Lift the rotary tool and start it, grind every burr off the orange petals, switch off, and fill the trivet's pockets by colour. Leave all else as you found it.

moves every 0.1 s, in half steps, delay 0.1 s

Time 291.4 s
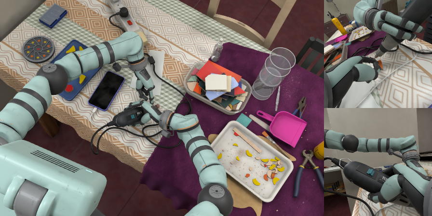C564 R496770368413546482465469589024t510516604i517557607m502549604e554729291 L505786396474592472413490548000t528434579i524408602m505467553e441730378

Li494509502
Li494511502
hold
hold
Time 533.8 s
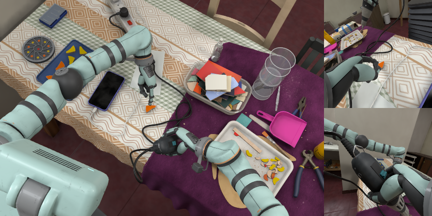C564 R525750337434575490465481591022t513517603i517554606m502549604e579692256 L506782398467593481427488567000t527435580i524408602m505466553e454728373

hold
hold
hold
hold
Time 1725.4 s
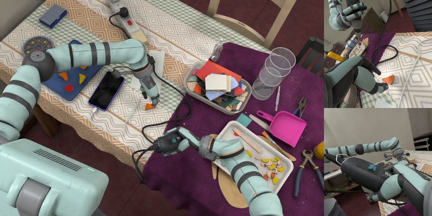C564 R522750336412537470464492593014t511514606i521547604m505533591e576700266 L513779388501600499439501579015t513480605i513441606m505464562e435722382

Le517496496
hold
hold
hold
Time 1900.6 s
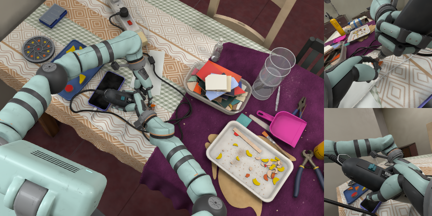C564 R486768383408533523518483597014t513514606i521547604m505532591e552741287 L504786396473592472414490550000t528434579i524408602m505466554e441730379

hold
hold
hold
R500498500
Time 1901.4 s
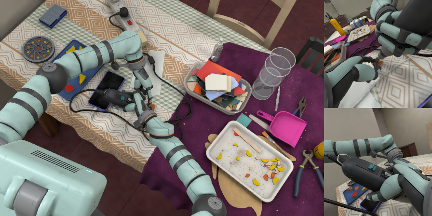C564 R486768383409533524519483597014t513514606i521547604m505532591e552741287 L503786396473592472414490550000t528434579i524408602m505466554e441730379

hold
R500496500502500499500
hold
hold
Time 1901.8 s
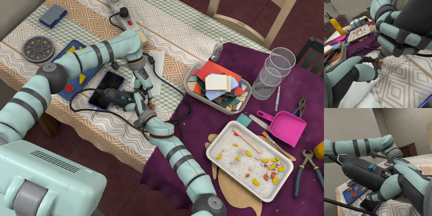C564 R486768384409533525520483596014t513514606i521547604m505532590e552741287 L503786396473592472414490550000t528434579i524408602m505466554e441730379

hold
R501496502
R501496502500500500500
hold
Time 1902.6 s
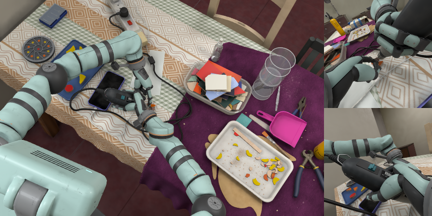C564 R486768384409533525520483596014t513514606i521547604m505532590e552742287 L503786396473592472414490550000t528434579i524408602m505466554e441730379

hold
R500496500501500502500
Li494509503
hold
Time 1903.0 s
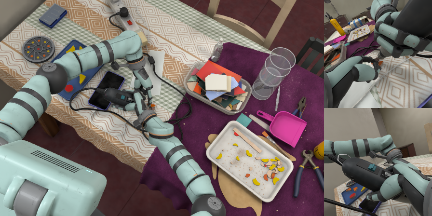C564 R486768384409533526521483596014t513514606i521547604m505532590e552742287 L503786396473592472414490550000t528434579i524408602m505466554e441730379

hold
R500496500
R500494500
hold
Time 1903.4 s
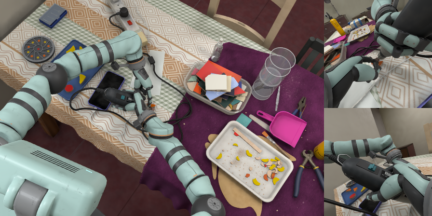C564 R486768384409532526521483596014t513514606i521547604m505532590e552742287 L503786396473592472414490550000t528434579i524408602m505466554e441730379

hold
hold
hold
R501496502
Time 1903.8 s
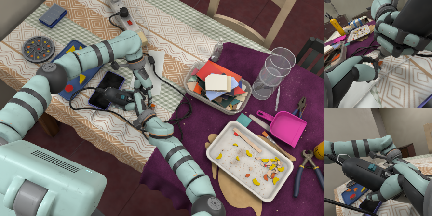C564 R486768384409532526521483596014t513514606i521547604m505532590e552742287 L503786396473592472414490550000t528434579i524408602m505466554e441730379

hold
hold
R500498500
hold
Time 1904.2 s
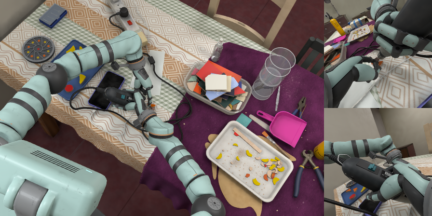C564 R486768384409532526521483596014t513514606i521547605m505532590e552742287 L503786396473592472414490550000t528434579i524408602m505466554e441730379

hold
R500496500
hold
hold
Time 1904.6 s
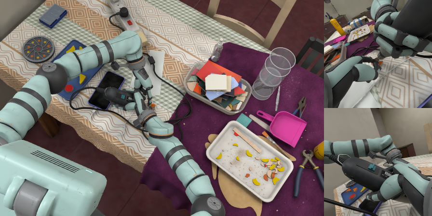C564 R486768384409532526521483596014t513514606i521547605m505532590e552742287 L503786396473592472414490550000t528434579i524408602m505466554e441730379

hold
hold
hold
Li495509503
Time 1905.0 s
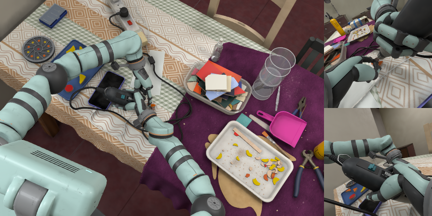C564 R486768385409532526521483596014t513514606i521547605m505532590e552742287 L503786396473592472414490550000t528434579i524408602m505466554e441730379

hold
hold
hold
Li495509502
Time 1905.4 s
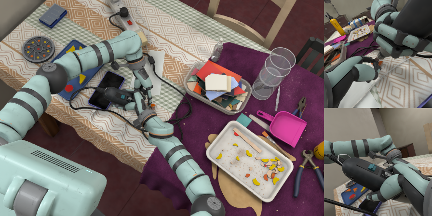C564 R486768385409532526521483596014t513514606i521547605m505532590e552742287 L503786396473592472414490550000t528434579i524408602m505466554e441730379

hold
hold
hold
R500498500
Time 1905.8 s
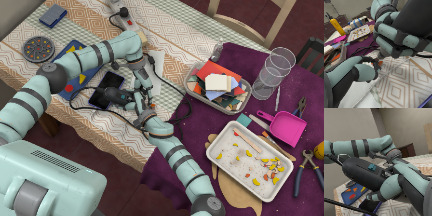C564 R487768384409532526521483596014t513514606i521547605m505532590e552742287 L504786396473592472414490550000t528434579i524408602m505466554e441730379

hold
Li495509503
Li494509503
hold
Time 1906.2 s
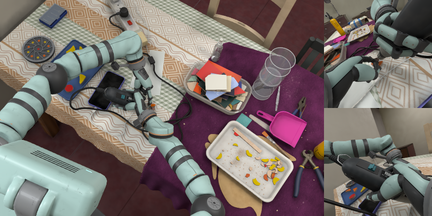C564 R486768385409532526521483596014t513514606i521547605m505532590e552742287 L504786396473592472414490550000t528434579i524408602m505466554e441730379

hold
hold
hold
hold
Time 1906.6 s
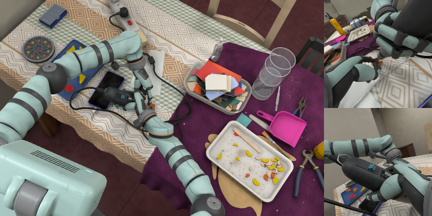C564 R486768385409532526521483596014t513514606i521547604m505532590e552742287 L504786396473592472414490550000t528434579i524408602m505466554e441730379

hold
hold
hold
hold
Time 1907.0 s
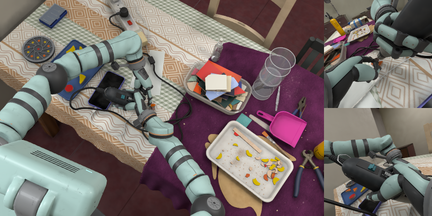C564 R486768385409532526521483596014t513514606i521547605m505532590e552742287 L504786396473592472414490550000t528434579i524408602m505466554e441730379

hold
R501496502
hold
hold
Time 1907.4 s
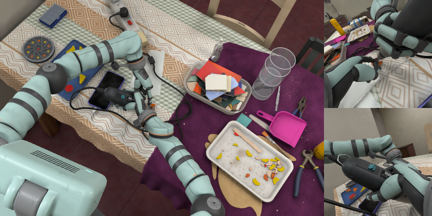C564 R487768385409532526521483596014t513514606i521547605m505532590e551742287 L504786396473592472414490550000t528434579i524408602m505466554e441730379

hold
Li494508503
hold
R502498499
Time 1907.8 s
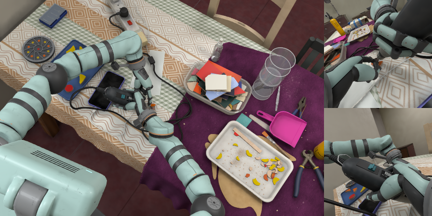C564 R487768385409532526521483596014t513514606i521547605m505532590e551742287 L503786396473592472414490550000t528434579i524408602m505466554e441730379

hold
hold
Li494508502
R500496497502496499500
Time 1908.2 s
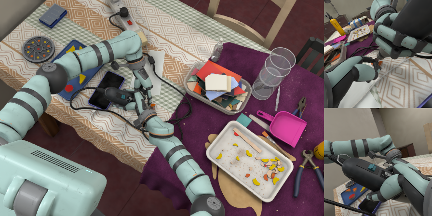C564 R487768385409532526521483596014t513514606i521547605m505532590e552742287 L503786396473592472414490550000t528434579i524408602m505466554e441730379

hold
R503496497500496500500
R503496497500494500500
hold
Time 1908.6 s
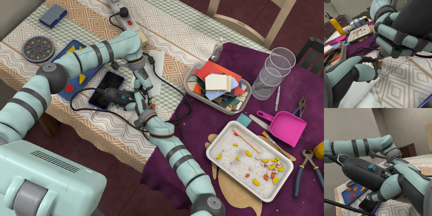C564 R487768384409533525520483596014t513514606i521547604m505532590e552742287 L503786396473592472414490550000t528434579i524408602m505466554e441730379

hold
hold
hold
hold
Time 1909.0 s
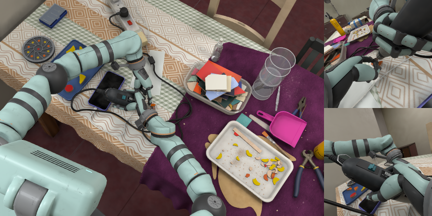C564 R487768384408533523518483597014t513514606i521547605m505532590e552741287 L503786396473592472414490550000t528434579i524408602m505466554e441730379

hold
Li494508503
hold
hold
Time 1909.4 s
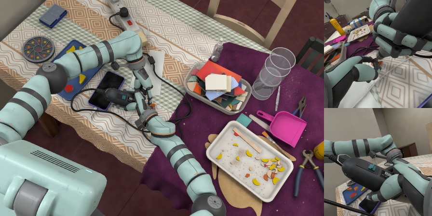C564 R487768384408533523518483597014t513514606i521547604m505532590e552741287 L503786396473592472414490550000t528434579i524408602m505466554e441730379

hold
Li494508502
Li494507502
hold
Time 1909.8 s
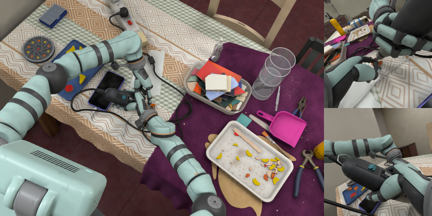C564 R487768384409533523518483597014t513514606i521547604m505532590e552741287 L503786396473592472414490550000t528434579i524408602m505466554e441730379

Li494508502
hold
hold
hold
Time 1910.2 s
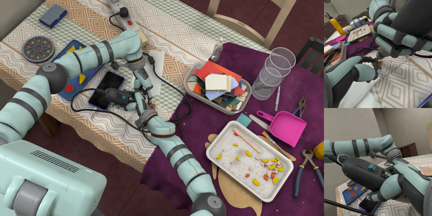C564 R487768384409533523518483597014t513514606i521547604m505532590e552741287 L503786396473592472414490550000t528434579i524407602m505466554e441730379

hold
hold
hold
hold
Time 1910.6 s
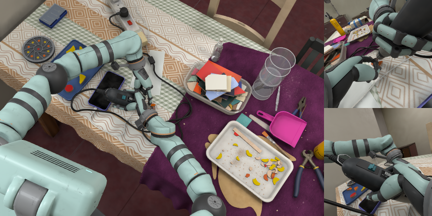C564 R487768384408533523518483597014t513514606i521547605m505532590e552741287 L503786396473592472414490550000t528434579i524408602m505466554e441730379

Li494509503
hold
hold
R501496502
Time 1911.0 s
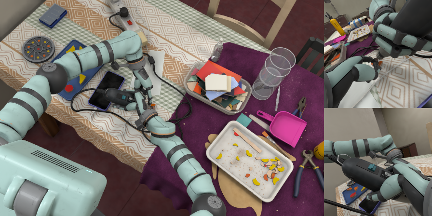C564 R487768384408533523518483597014t513514606i521547604m505532590e552741287 L503786396473592472414490550000t528434579i524408602m505466554e441730379

hold
hold
hold
R502498499
